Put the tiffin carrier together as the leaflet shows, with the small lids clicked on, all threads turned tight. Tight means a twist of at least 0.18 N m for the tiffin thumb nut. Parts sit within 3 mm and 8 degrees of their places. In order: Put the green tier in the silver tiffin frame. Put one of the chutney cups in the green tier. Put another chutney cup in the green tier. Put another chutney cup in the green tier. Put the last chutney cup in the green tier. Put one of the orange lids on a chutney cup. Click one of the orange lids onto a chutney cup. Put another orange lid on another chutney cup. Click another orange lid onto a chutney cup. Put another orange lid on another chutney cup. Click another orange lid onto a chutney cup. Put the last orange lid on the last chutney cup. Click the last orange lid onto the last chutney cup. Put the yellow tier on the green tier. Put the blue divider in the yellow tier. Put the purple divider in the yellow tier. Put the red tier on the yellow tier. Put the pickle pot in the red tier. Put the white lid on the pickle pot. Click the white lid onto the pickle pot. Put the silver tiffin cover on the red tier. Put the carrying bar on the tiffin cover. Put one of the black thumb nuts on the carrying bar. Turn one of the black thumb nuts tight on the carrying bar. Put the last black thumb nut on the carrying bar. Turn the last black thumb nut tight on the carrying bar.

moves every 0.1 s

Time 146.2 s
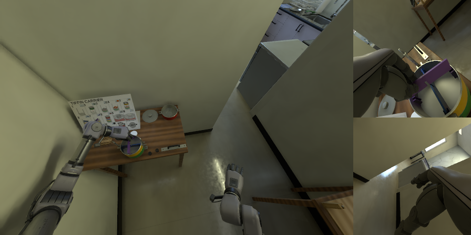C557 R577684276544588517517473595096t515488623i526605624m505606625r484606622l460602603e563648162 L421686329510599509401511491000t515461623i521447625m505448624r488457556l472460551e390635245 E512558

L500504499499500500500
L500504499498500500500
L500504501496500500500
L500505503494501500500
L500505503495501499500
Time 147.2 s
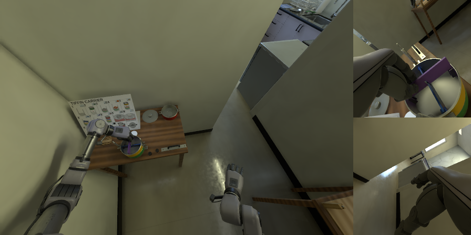C557 R577684276544588517517473595096t515488623i526605624m505606625r484606622l460602603e563648162 L421690329511599500401511491000t515461623i521448625m505448624r488457556l472460551e395637250 E512558

L500499499
Lt504476489i499515493
hold
hold
hold
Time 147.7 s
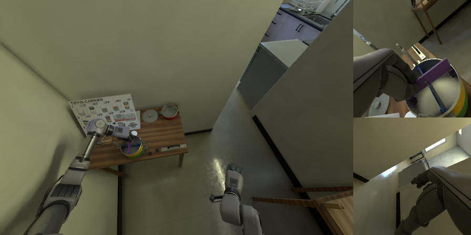C557 R577684276544588517517473595096t515488623i526605624m505606625r484606622l460602603e563648162 L421689329511599500401511491000t515461623i521448625m505448624r488457556l472460551e395637250 E512558

L499501498
hold
L500501498
hold
L500502501
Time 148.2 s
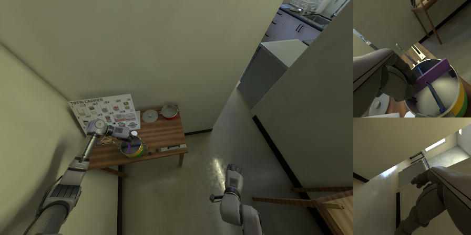C557 R577684276544588517517473595096t515488623i526605624m505606625r484606622l460602603e563648162 L421689329511599501401511491000t515461623i521448625m505448624r488457556l472460551e395637250 E512558

L500502502
hold
hold
L500501499
hold
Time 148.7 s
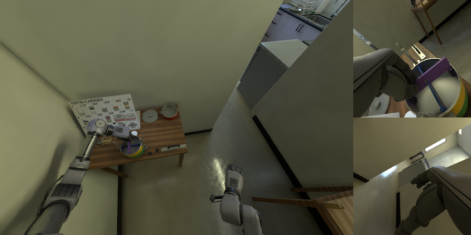C557 R577684276544588517517473595096t515488623i526605624m505606625r484606622l460602603e563648162 L421690329511599500401511491000t515461623i521448625m505448624r488457556l472460551e395637251 E512558

L500501499
hold
hold
L500503499
L500504499
L500500500
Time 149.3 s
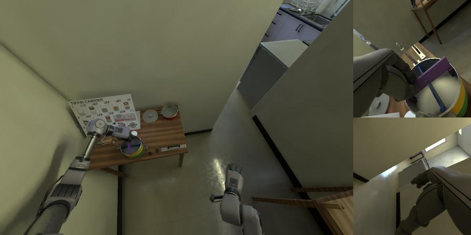C557 R577684276544588517517473595096t515488623i526605624m505606625r484606622l460602603e563648162 L421690329511599500401511491000t515461623i521448625m505448624r488457556l472460551e395637250 E512558

L500500499
hold
hold
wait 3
L501501499
L502502499501500501500
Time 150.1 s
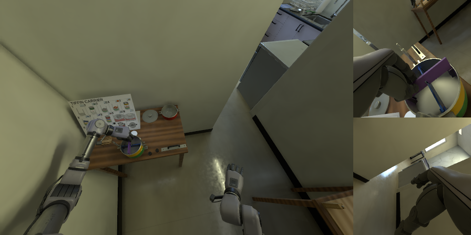C557 R577684276544588517517473595096t515488623i526605624m505606625r484606622l460602603e563648162 L421689329511599500401511491000t515461623i521448625m505448624r488457556l472460551e395637250 E512558

L504502499
L505502499
L506502499
L506503499
hold
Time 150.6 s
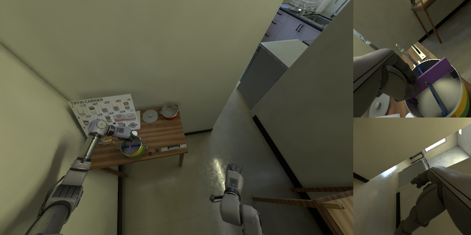C557 R577684276544588517517473595096t515488623i526605624m505606625r484606622l460602603e563648162 L422690329510599501401510491000t515461623i521448625m505448625r488457556l472460551e396638250 E512558

L503503499
L500504499
L498506498
L497507498
L498509498
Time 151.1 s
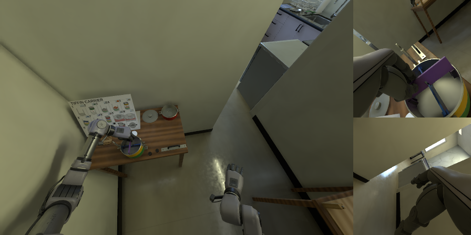C557 R577684276544588517517473595096t515488623i526605624m505606625r484606622l460602603e563648162 L422690330510599501401510491000t515460623i521447625m505447625r488457556l472460551e396638250 E512558

Lt504478490i499517492
Lt504476489i499515493
hold
hold
L499500497
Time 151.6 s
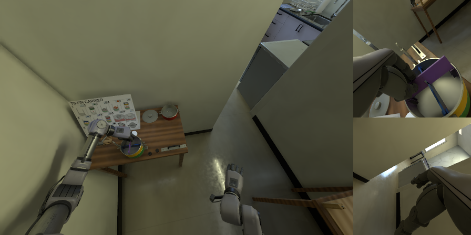C557 R577684276544588517517473595096t515488623i526605624m505606625r484606622l460602603e563648162 L422690330510599502401511491000t515459622i521446625m505446625r488457556l472460551e396638250 E512558

L499491497499500500500
L500484498
L501480499
L501487500
hold
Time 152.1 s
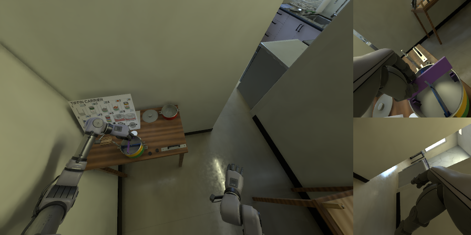C557 R577684276544588517517473595096t515488623i526605624m505606625r484606622l460602603e563648162 L422684329510599501401510491000t515459622i521446625m505447625r488457556l472460551e393635249 E512558

hold
hold
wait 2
L498501500504500497500
L495502498510499491500
L493504497514498488500
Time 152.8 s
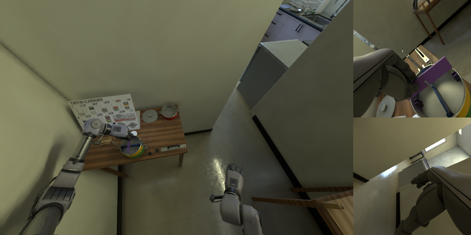C557 R577684276544588517517473595096t515488623i526605624m505606625r484606622l460602603e563648162 L421684329516599507402516492000t515459622i521446625m505447625r488457556l472460551e389634247 E512558

L494504497510498491500
L498503499
L501503501
L500504501
L500505499
